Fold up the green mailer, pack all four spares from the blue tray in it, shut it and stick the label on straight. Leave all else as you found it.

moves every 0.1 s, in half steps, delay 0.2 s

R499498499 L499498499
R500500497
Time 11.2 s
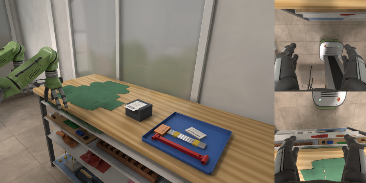C522 R388605464500600500423500564126t518426647i518574647m482574647r482426647e352568401 L314605514500600500577500436126t518574647i518426647m482426647r482574647e272569455

R503502497500498497500
R510504496499496496500
R516504493496494493500
R524506490494492489500
R530510490494488486500
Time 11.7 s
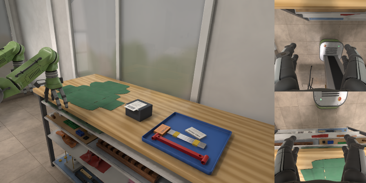C522 R389606464502600499422502563126t518426647i518574647m482574647r482426647e352568401 L314605514500600500577500436126t518574647i518426647m482426647r482574647e272569455

R537512489494484483500e499504499
R542512486492482480500e499500496
R550512485489480477500e499502499
R557510486489476475500e499506499
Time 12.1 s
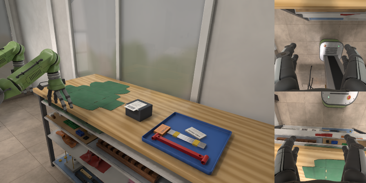C522 R397608462513599495417513555126t518426647i518574647m482574647r482426647e352569401 L314605514500600500577500436126t518574647i518426647m482426647r482574647e272568455

R562508489486474472500e499506499
R566506490485472470500e499504499
R569504493483468469500e499506496
R572502496483464466500e497508494
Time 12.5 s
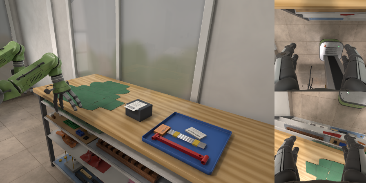C522 R408610459529595490414531540126t518426647i518574647m482574647r482426647e352570401 L314605514500600500577500436126t518574647i518426647m482426647r482574647e272568455

R572498502480462463500e497508494
R574494509479458462500e499508496
R571490517477454463500e499508496
R566486524476452462500e499508496
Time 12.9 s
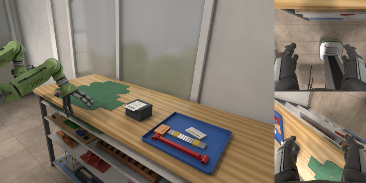C522 R424610458553584488417554512126t518426647i518574647m482574647r482426647e352571400 L314605514500600500577500436126t518574647i518426647m482426647r482574647e272568455

R562484534475450460500e497510494
R555484544473448459500e497510494
R544484552473444459500e496510493
R531484562473442459500e496510493
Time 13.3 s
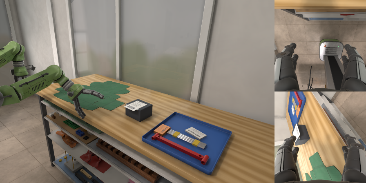C522 R439607464576565496436573475126t518426647i518574647m482574647r482426647e352572400 L314605514500600500577500436126t518574647i518426647m482426647r482574647e272568455

R518486569472440458500e496510493
R504492578472438458500e496510493
R489496582473434459500e497510492
R473502583473434459500e497510492
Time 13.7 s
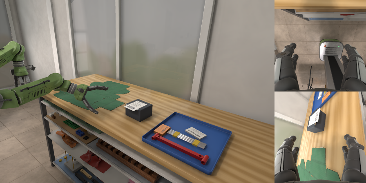C522 R447604477588543519476576440126t518426647i518574647m482574647r482426647e352574399 L314605514500600500577500436126t518574647i518426647m482426647r482574647e272568455

R459506583476434459500e500508494
R449506582482434462500e500508497
R443502576487436465500e504506499
R442494569494438469500e508502503
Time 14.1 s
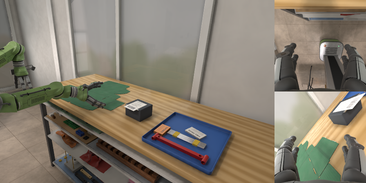C522 R443604496582525552528562426126t518426647i518574647m482574647r482426647e352576399 L314605514500600500577500436126t518574647i518426647m482426647r482574647e272568455

R445488561501440476500e514498509
R449478551506442483500e520494511 Le500502500
R457472540507446490500e524492516
R467468527506448497500e528488517 Le501502501
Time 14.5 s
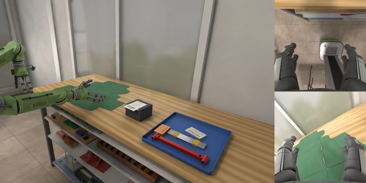C522 R431603512556513582569546445126t518426647i518574647m482574647r482426647e353576399 L314605514500600500577500436126t518574647i518426647m482426647r482574647e272568455

R473466516504450504500e534484517 Le501504501
R479470504500452508500e537484517
R482478493493456513500e538480516 Le501504501
R480488483486458514500e538480516
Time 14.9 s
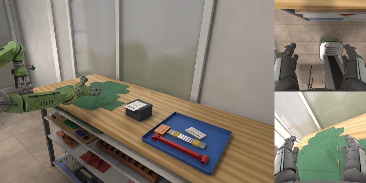C522 R422596520519507598586546480126t518426647i518574647m482574647r482426647e360573403 L314605514500600500577500436126t518574647i518426647m482426647r482574647e272569455

R480494475479460516500
R482502467472462517500e540478514
R482506462466466520500e537480514
R485510456460472520500e535478513 L499500499
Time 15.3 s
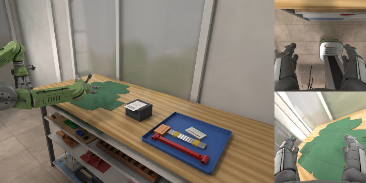C522 R417595516488519598584554500126t518426647i518574647m482574647r482426647e368569405 L315605514500600500577500436126t518574647i518426647m482426647r482574647e272569455

R490512450456476518500e534474514
R497514446453482515500e533474513
R503516443450486513500e530474513
R509512441450492510500e528474514 Le501502501
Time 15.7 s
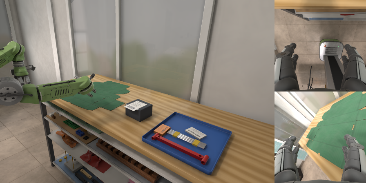C522 R413598506466541585576565498126t518426647i518574647m482574647r482426647e374564407 L314605514500600500577500436126t518574647i518426647m482426647r482574647e272569455

R514510438452496508500
R519508439452500506500e523476511
R521506439455502503500e521482510
R524502442458506500500e518482510
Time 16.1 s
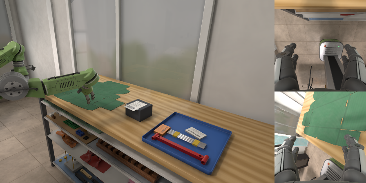C522 R415602495459562567572567482126t518426647i518574647m482574647r482426647e377560409 L315605514500600500577500436126t518574647i518426647m482426647r482574647e272570455

R526500446462508499500e517480509
R523498452466508500500e517484509
R520496458470506499500e514486509
R518496465476506496500e511488506
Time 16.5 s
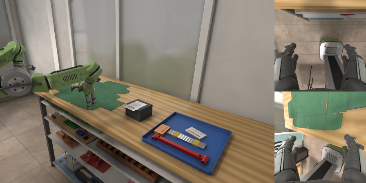C522 R420604482460578547569560460126t518426647i518574647m482574647r482426647e381557410 L315605514500600500577500436126t518574647i518426647m482426647r482574647e272570455

R516496470480506497500e507490504
R513496476486504497500e507492504
R509496483490502499500e506494503
R503496492493502499500
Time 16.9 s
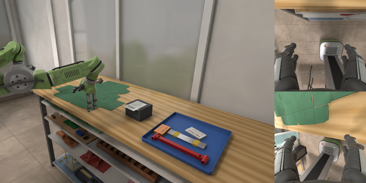C522 R424604474463586534568550446126t518426647i518574647m482574647r482426647e383554411 L315605514500600500577500436126t518574647i518426647m482426647r482574647e272570455

R500498497
R499498499
hold
hold
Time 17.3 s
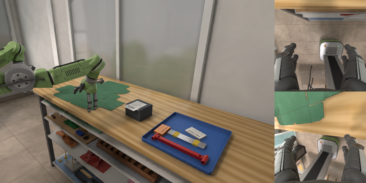C522 R425603472464588530567547443126t518426647i518574647m482574647r482426647e383553411 L315605514500600500577500436126t518574647i518426647m482426647r482574647e272570455

hold
hold
R496496499
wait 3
Rt500504500i500496500m500496500r500504500 L523498531t500496500i500504500m500504500r500496500
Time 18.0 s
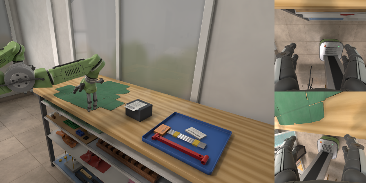C522 R425603472464588530567547443126t518426647i518574647m482574647r482426647e383553411 L315605514500600500577500436126t518574647i518426647m482426647r482574647e272570455

Rt500509500i500491500m500491500r500509500 L544498564t500490500i500510500m500510500r500490500
Rt500512500i500489500m500489500r500512500 L555498581t500488500i500512500m500512500r500488500
Rt500510500i500489500m500489500r500511500 L556498579499500496500t500490500i500511500m500511500r500489500
Rt500507500i500489500m500489500r500511500 L552496572493500487500t500493500i500511500m500511500r500489500
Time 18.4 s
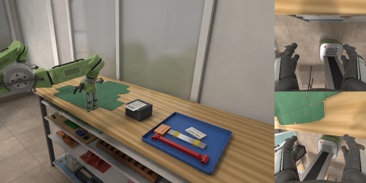C522 R425603472464588530567547443118t518433647i518567647m482567647r482433647e383553411 L321605522499600499577500436117t518567647i518433647m482433647r482567647e280568466

Rt500505500i500489500m500489500r500511500 L544494561487500479500t500495500i500511500m500511500r500489500
Rt500505500i500489500m500489500r500511500 L532492544483500475500t500495500i500511500m500511500r500489500
Rt500506500i500489500m500489500r500511500 L524492533482500473500t500494500i500511500m500511500r500489500
Rt500507500i500489500m500489500r500511500 L520494525480500472500t500493500i500511500m500511500r500489500
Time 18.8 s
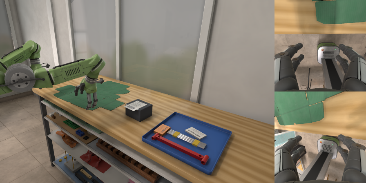C522 R425603472464588530567547443097t518442647i518555647m482555647r482445647e383553411 L331605535506600493576491436096t518557647i518446647m482446647r482554647e286566477

Rt500508500i500489500m500489500r500511500 L520494525480500472500t500492500i500511500m500511500r500489500
Rt500509500i500489500m500489500r500511500 L521494524480500472500t500491500i500512500m500512500r500488500
Rt500509500i500488500m500488500r500512500 L520494523480498475500t500491500i500512500m500512500r500488500
Rt500509500i500488500m500488500r500512500 L511496514489498483500t500491500i500512500m500512500r500488500
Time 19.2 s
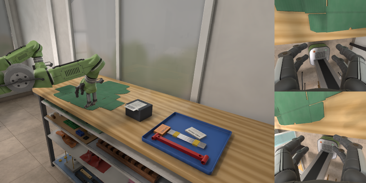C522 R425603472464588530567547443072t518452647i518540647m482540647r482460647e383553411 L337604541527593476571464440072t518548647i518460647m482460647r482540647e287561489

Rt500509500i500494500m500494500r500506500 Lt500490500i500506500m500506500r500494500
Rt500512500i500494500m500494500r500505500 Lt500488500i500505500m500505500r500495500
Rt500512500 Lt500488500
Rt500506498i500488497m500488497r500512497 Lt500494498i500512497m500512497r500488497
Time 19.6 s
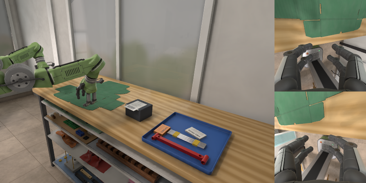C522 R425603472464588530567547443049t518464647i518529647m482529647r482472647e383553411 L340603544536588470568453443048t518536647i518472647m482472647r482528647e287560493

Rt500502500i500499500m500499500r500501500 L499498499t500498500i500501500m500501500r500499500
Rt500502500r500499500 Lt500498500 B502500500
B507500501
Ri500502500m500502500 Li500498500m500498500r500502500 B515499503
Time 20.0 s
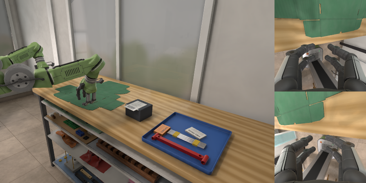C522 R425603472464588530567547443033t518472646i518521646m482521646r482479646e383553411 L340603544536588470568453443032t518527646i518479646m482479646r482521646e287560492

B524499504
B532499505
B538498506
B544498507
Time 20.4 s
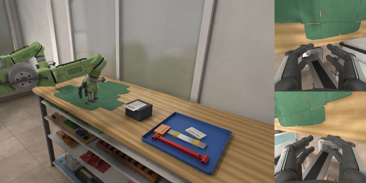C522 R428602476464588530568547443035t518474647i518525647m482525647r482475647e387553416 L342603548537588471568453444034t518525647i518475647m482475647r482525647e290560497

B549498508
B552498508
B553498508
B554498508
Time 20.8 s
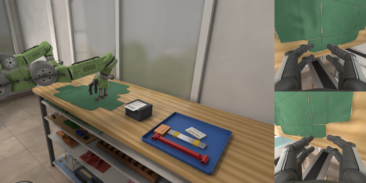C522 R441603496463588529569547445035t518474647i518525647m482525647r482475647e402553436 L353603565537588471569453445035t518525647i518475646m482475646r482525647e303560514

B554498509
B552498509
B548498508
B544498507
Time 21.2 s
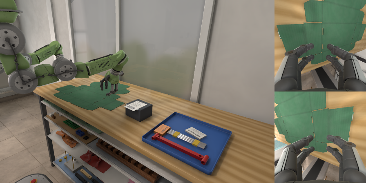C522 R452603514463588528570547446035t518474647i518525647m482525647r482475647e413553450 L363603581538588472571453447035t518525647i518475646m482475647r482525647e312560527

B539499506
B532499505
B525499504
B517499503
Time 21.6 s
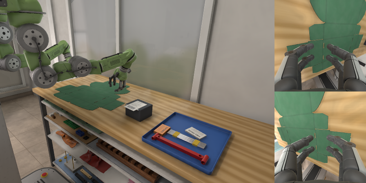C522 R463603533462588527571547448035t518474647i518525647m482525647r482475647e426553470 L373603598538588473572453449035t518525647i518475646m482475646r482525647e324560544

B509500501
hold
hold
hold
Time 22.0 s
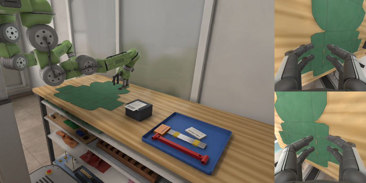C522 R467603539462588527572547448035t518474647i518525647m482525647r482475647e429553474 L376603604538588473572453449035t518525647i518475646m482475646r482525647e326560548

hold
R501502501
hold
hold
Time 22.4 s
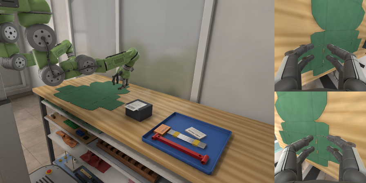C522 R466603538462588527572547448035t518474647i518525647m482525647r482475647e429553474 L375603603538588473572453449035t518525647i518475646m482475647r482525647e326560548

hold
hold
R499504499 L499504499
R499518499e503518503 L499518499e501518504
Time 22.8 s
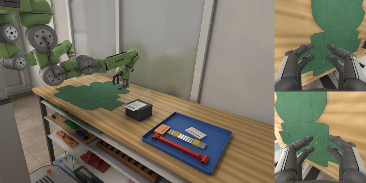C522 R466603539462588527572547448035t518474647i518525647m482525647r482475647e429553474 L375603603538588473572453449035t518525647i518475646m482475646r482525647e326560548

R499534499e503534503 L499534499e501534501
R499542499e501542501 L500542497e501542501
R499534499e503538503 L500534500e503538503
R499518499e503524503 L499520499e501524504
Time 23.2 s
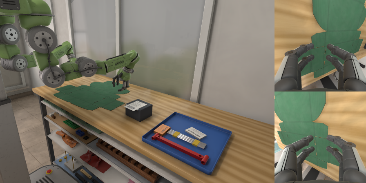C522 R466608538462588527572547448035t518474647i518525647m482525647r482475647e429559474 L375608603538588473572453449035t518525647i518475646m482475646r482525647e326566548

hold
hold
hold
hold
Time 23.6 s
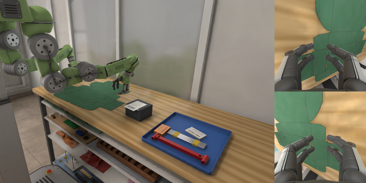C522 R466612539462588527572547448035t518474647i518525647m482525647r482475647e429562474 L375612603538588473572453449035t518525647i518475646m482475646r482525647e327569548

R497506500 L503504497
R487536516500498500500 L511534492
R479566527501496499500 L520564489500498500500
R483560523 L514558492
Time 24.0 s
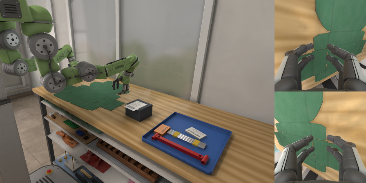C522 R466612539462588527572547448035t518474647i518525647m482525647r482475647e429563474 L376612603538588473572453449035t518525647i518475646m482475646r482525647e327570548

R494534508 L506532497
R497518500 L500518497
R499514496 L497514497
R497514497 L497512497
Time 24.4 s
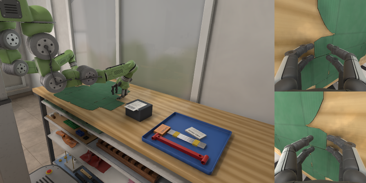C522 R464623543461588526573547450035t518474647i518525647m482525647r482475647e429568476 L378623602538588473573453450035t518525647i518475646m482475646r482525647e327575546

Ri500503501m500503501 Li500498501m500498501
Rm500505502 Lm500496501
Ri500505502m500506502 Li500496502m500495502
Ri500506502 L501506496i500495502m500494502
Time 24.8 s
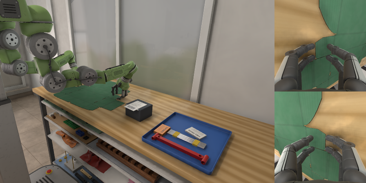C522 R464624543463589527573546450032t518474647i518522645m482522645r482475647e429569476 L378624602538589474573454449032t518525647i518478645m482478645r482525647e327576547

R494504500i500507502m500507503 L501502496i500494502
R493498501m500508503 L503498494i500494502m500493502
R490498501500500503500i500507502m500508503 L506498492i500494502
R487502504i500506502m500507502 L509500492m500494502
R486504506 L510502490i500496501
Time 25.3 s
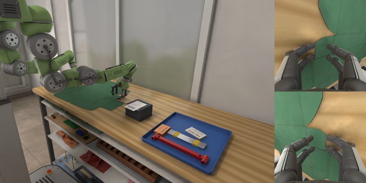C522 R463624543462589526573546450035t518474647i518525646m482525647r482475647e428568476 L379624602538589474573454449035t518525647i518475647m482475647r482525647e328576546

R486504506 L510502490
R487506504 L509502492i500498500m500498501
R489506503m500502501
R490506501i500499500 L504502493i500501500m500501500
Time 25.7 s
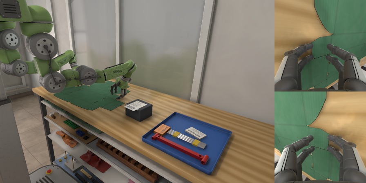C522 R462623544462589527573546450038t518474647i518528647m482528647r482475647e428568477 L380623601538589474573454449038t518525647i518472647m482472647r482525647e328576546

R492504500i500498500m500499500 L503502494i500502500
R494498500i500497500m500498500 L501496496i500504499m500503500
R494490500i500496499m500496500 L501488496i500505499m500504499
R493480501i500494499m500495499 L503478494i500505499m500505499
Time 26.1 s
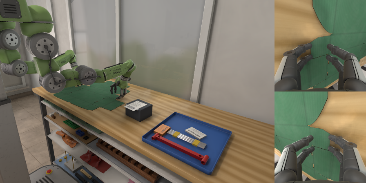C522 R461623545462589526573546450040t518474647i518531648m482531648r482475647e427568477 L381623600538589474573454449040t518525647i518470648m482470648r482525647e328575545

R490470501i500493499m500494499 L504468493i500506499m500506499
R484462504i500492498m500493499 L511462489i500507499e507490504
R479460510i500491498m500492498e497492503 L517460486i500508498m500507498e508486503
R472462517i500490498m500491498e497502506 L525462480i500509498m500508498e511478497
